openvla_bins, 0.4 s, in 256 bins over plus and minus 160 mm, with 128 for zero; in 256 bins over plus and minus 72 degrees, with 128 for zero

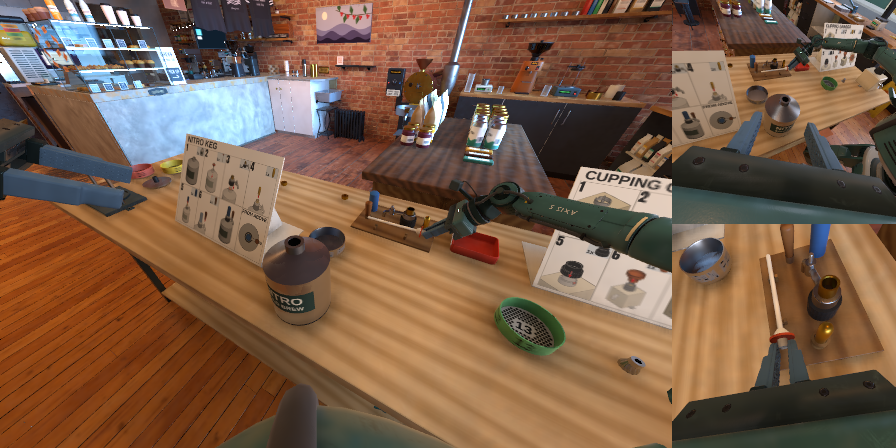R 271 25 656, -58 40 72, 49 -54 69, 12. L -261 -47 263, 74 17 65, 49 52 -70, 60. Base. Head -8 37. Camera 471, 0 -80 -60

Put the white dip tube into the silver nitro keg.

113 98 96 117 144 134 17 128 128 128 128 128 128 139 128 128 128 128 128
